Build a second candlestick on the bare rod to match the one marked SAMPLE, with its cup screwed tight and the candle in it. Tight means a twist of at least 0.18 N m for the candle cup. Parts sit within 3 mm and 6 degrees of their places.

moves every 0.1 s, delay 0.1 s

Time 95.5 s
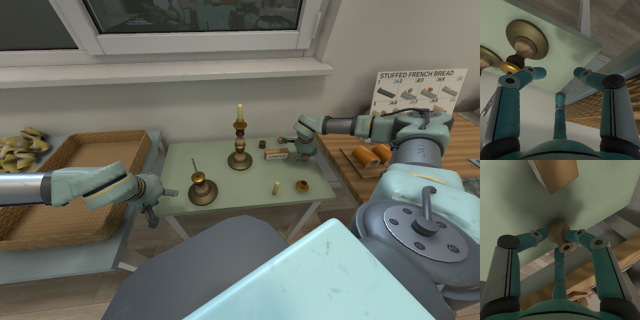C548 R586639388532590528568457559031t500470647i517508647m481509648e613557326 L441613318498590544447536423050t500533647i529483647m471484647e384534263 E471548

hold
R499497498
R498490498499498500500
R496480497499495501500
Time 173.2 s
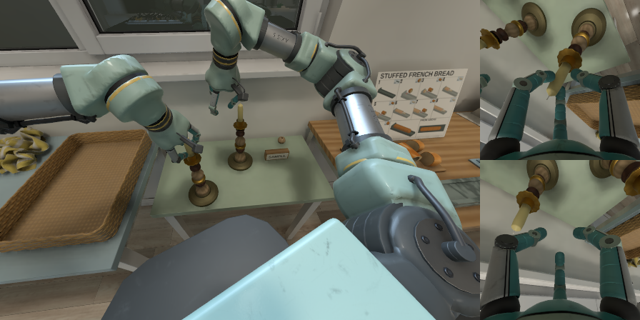C548 R489565372482593531402487484048t500468646i528516647m472516646e565534349 L466577337504589545491546411028t500528647i516491648m483491648e402521276 E471548

Li497500499m503500499
Lt500501500i501500500m499500500
Lt500503500i502499500m498499500
Lt500504500i503498500m497498500
L500498497t500505500i503497500m497497500
L499492491t500503500i508494499m492494499
L498484483t500499500i506496499m494496499e494495493
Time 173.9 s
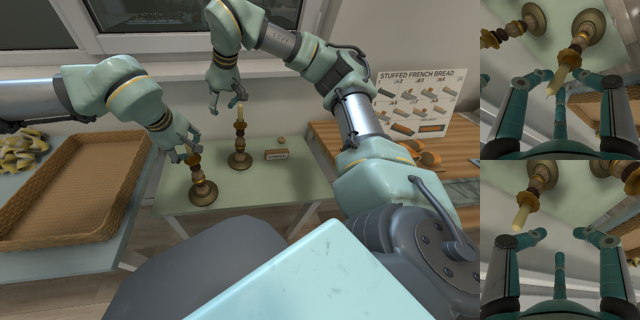C548 R489565372482593531402487484048t500468646i528516647m472516646e565534349 L466577337504589545491546411036t500533647i519489648m480489648e402520275 E471548

L497473471t500496500
L497464462t500495500m499499499
L497457457499498499500i500500499
L497455456498496498500
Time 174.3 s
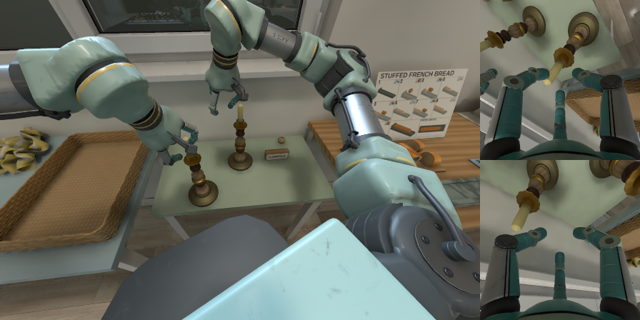C548 R489565372482593531402487484048t500468646i528516647m472516646e565534349 L465567326504589546491546412041t500529647i525486647m475486647e398513269 E471548

L498458461498495498500
L499464468498496498500
L500474477498497499500
L500482484498498499500
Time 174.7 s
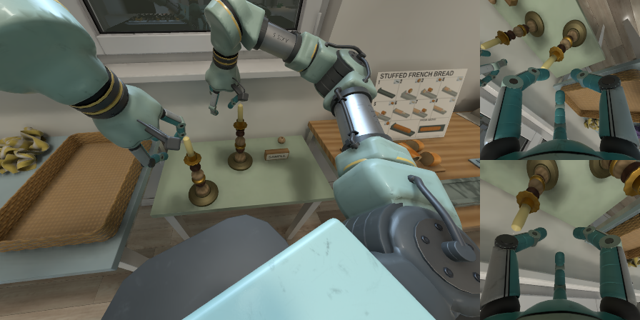C548 R489564372482593531402487484048t500468646i528516647m472516646e565534349 L464553313504590544497544410040t500528647i524486646m475486647e397504261 E471548

L499491491
L499495496500499499500
hold
hold
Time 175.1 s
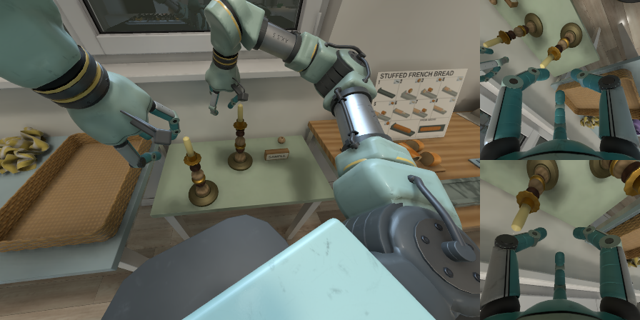C548 R489565373482593531402487484048t500468646i528516647m472516646e565534349 L464550311504590543499543410040t500528647i524486646m475486647e397503260 E471548

hold
hold
hold
hold
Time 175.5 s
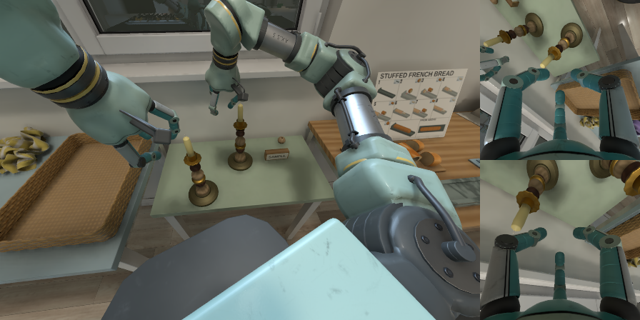C548 R489565372482593531402487484048t500468646i528516647m472516646e565534349 L464550311504590543499543410040t500528647i524486646m475486647e397503260 E471548

hold
hold
hold
hold
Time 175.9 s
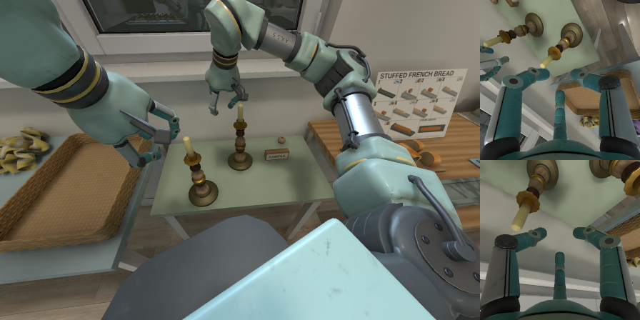C548 R489565372482593531402487484048t500468646i528516647m472516646e565534349 L464550311504590543499543410040t500528647i524486646m475486647e397503260 E471548

done
